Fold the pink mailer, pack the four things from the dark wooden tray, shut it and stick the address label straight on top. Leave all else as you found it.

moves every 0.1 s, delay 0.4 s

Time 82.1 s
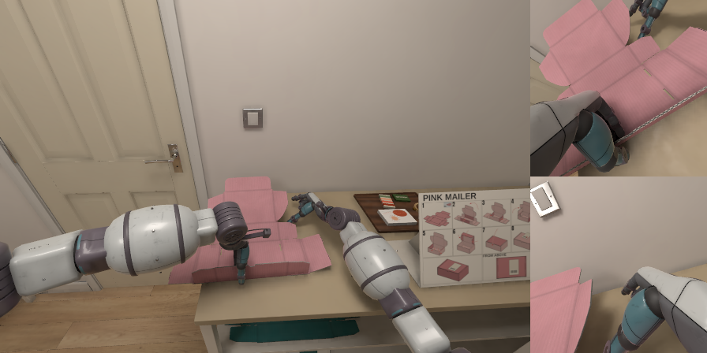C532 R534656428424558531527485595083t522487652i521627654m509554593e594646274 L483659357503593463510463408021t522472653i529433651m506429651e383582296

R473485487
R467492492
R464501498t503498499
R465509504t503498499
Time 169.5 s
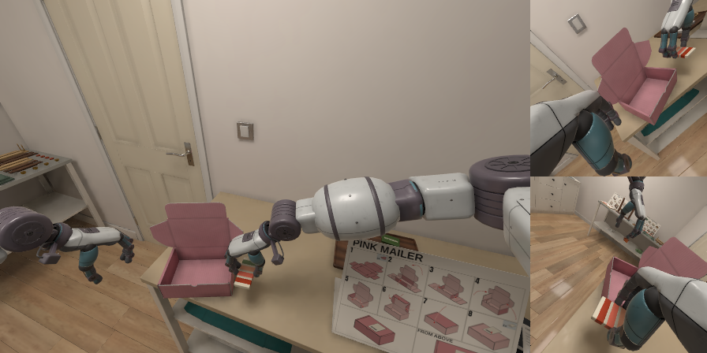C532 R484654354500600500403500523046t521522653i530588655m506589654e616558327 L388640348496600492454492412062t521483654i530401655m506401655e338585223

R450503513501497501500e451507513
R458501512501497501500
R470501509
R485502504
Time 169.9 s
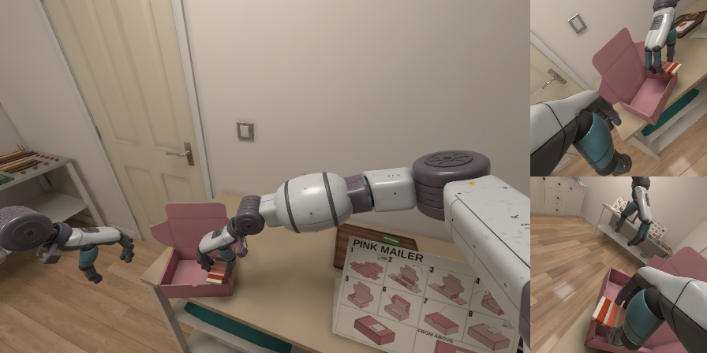C532 R462655358500600499402501517046t521522653i530588655m506589654e594560336 L388640348496600492454492412062t521483654i530401655m506401655e338585223

hold
hold
R502500500501500500500
hold
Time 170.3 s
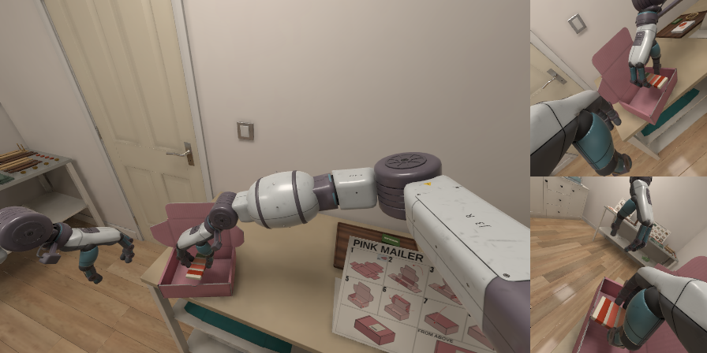C532 R446657363500600499401500514046t521522653i530588655m506589654e577563340 L388640348496600492454492412062t521483654i530401655m506401655e339585223

hold
hold
hold
R492508510
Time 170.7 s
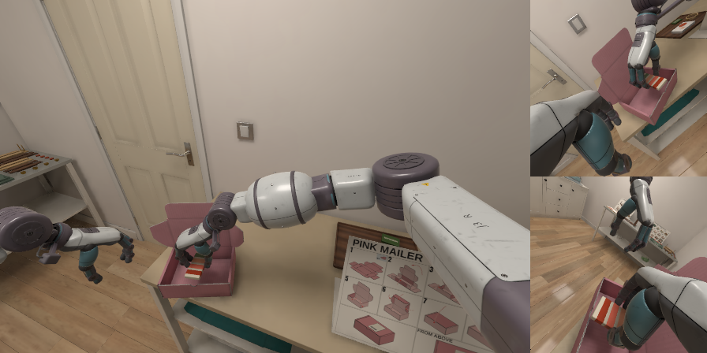C532 R445657363500600500401500514046t521522653i530588655m506589654e576564341 L388640348496600492454492412062t521483654i530401655m506401655e338585223

R485517519
R485527517e478519500
R490532511e483519499
R496536505e488521497
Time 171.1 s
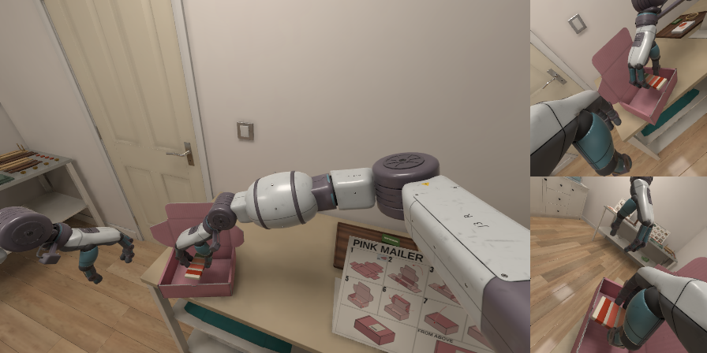C532 R445657363500600500401500514046t521522653i530588655m506589654e576564341 L388640348497600492454492412062t521483654i530401655m506401655e338585223

R499536501e492522496
R501528500e494517497
R500522500
R500515500
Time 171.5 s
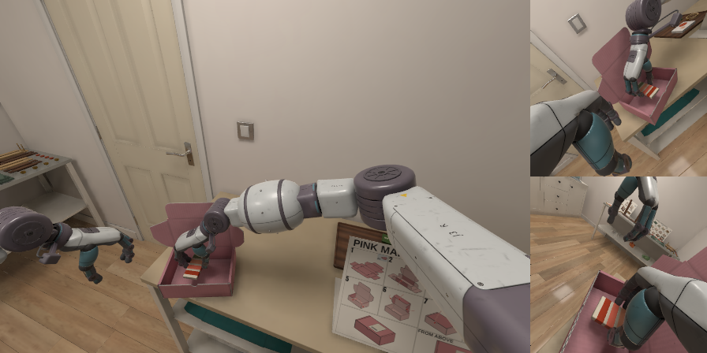C532 R440668369500600499401500514046t521522653i530588655m506589654e568571340 L388640348497600492454492412062t521483654i530401655m506401655e339585223

R500512500
R500506500
R500502500
hold
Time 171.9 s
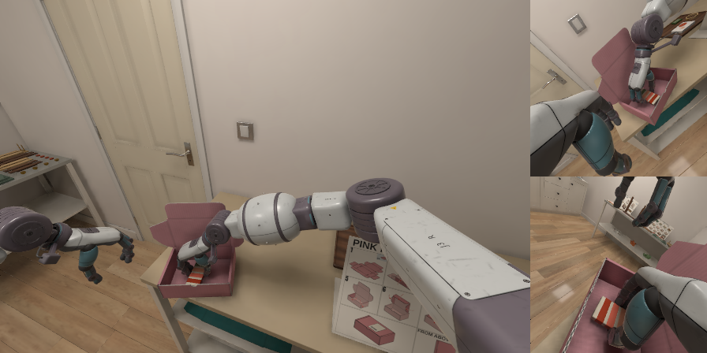C532 R440680369500600500401500514046t521522653i530588655m506589654e564580339 L388640348496600493454492412062t521483654i530401655m506401655e338585223

Rt502511498
Rt501508499i500496499m500497499
R501501500t500503500i500499500m500499500
Rt500499500i500501500m500501500
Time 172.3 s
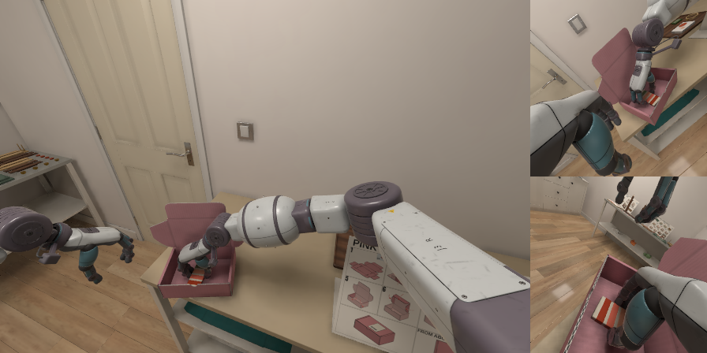C532 R440682370500600500401500514046t521522653i530588655m506588654e564581339 L388640348496600492454492412062t521483654i530401655m506401655e338585223

R500500500
R500495500t500499500i500501500m500501500
R500476500t500499500i500501500m500501500e505484504
R501455499t500497500i500503500m500503500e510470506
R505445495t500494500i500508500m500508500e515464505
R511450489500499500500t500492500i500511500m500510500e521468503
R526464485499496500500t500491500i500512500m500512500e533477500
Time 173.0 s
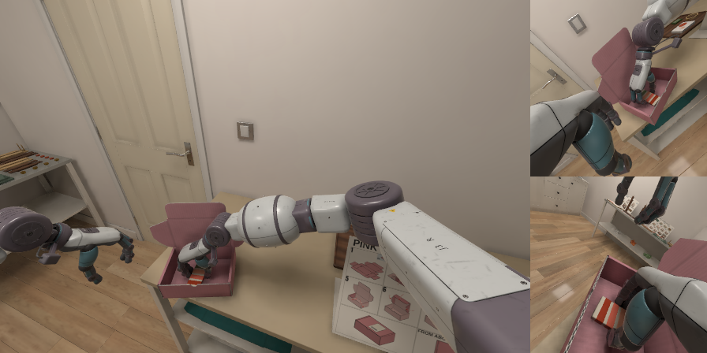C532 R440680369500600500401500514049t521520653i530590655m506590655e565580339 L388640348497600492454492412062t521483654i530401655m506401655e338585223

R540479483499493500500t500491500i500511500m500511500e543487495
R551490487499490500500t500490500i500511500m500511500e549496490
R555494491499488500500t500489500i500511500m500511500e550501487
R557499493499487499500t500489500i500511500m500511500e548506484
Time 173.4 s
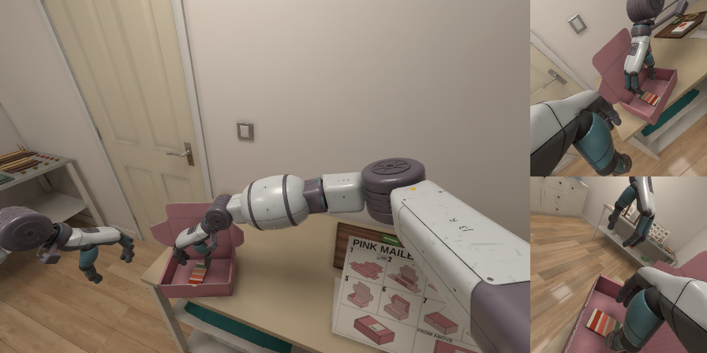C532 R443659367500600501401500513065t521514653i530599655m506599655e571567341 L388640348497600493454492412062t521483654i530401655m506401655e338585224

R556500494499487499500t500489500i500511500m500511500e546508482
R556498498499487500500e543507481
R556500500498486499500t501498500e539508481
R556500506498486499500e534507482
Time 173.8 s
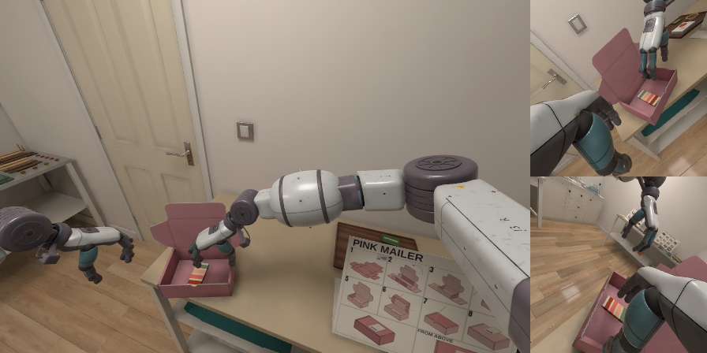C532 R467655361500600501400500496096t521499654i530615655m506615655e596564336 L388640348497600492454492412062t521483654i530401655m506401655e338585223

R555499512499486499500e529505483
R554502517499487499500e523505486
R552502520499487499500e518504489
R552501522499487499500e514502491
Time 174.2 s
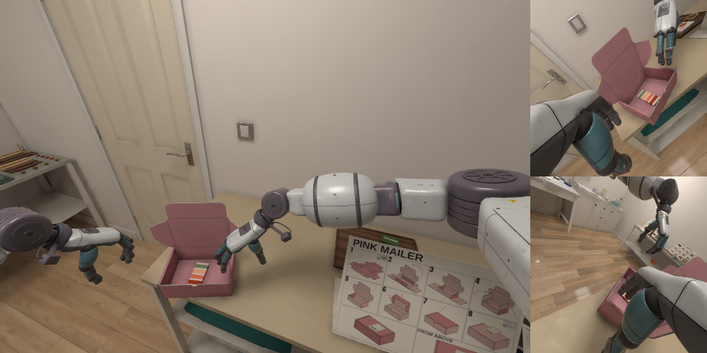C532 R488654361500600501402500479109t521493654i530623655m506622655e610566329 L388640348497600493454492412062t521483654i530401655m506401655e338585223

R552501523499487499500e510501492
R552500523499487499500e507500494
R552501523500486499500e505499497
R552502523500486499500e503499499
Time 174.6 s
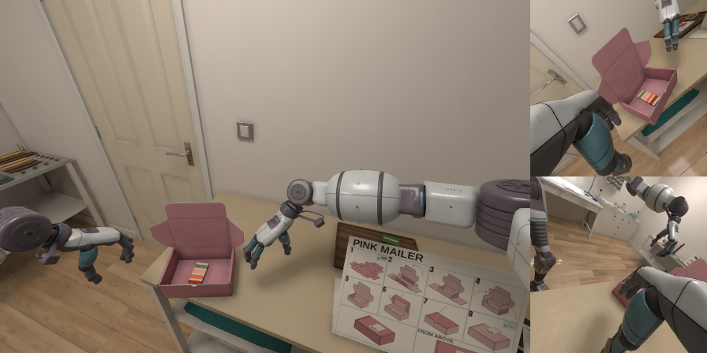C532 R510654367499600501408500460109t522494654i530623655m506622655e621568323 L388640347497600493454492412062t521483654i530401655m506401655e338585223

R552501523500487499500e501499500
R552500523500487499500e499498501
R552501523499487499500e496498503
R552502522499487499500e495499504
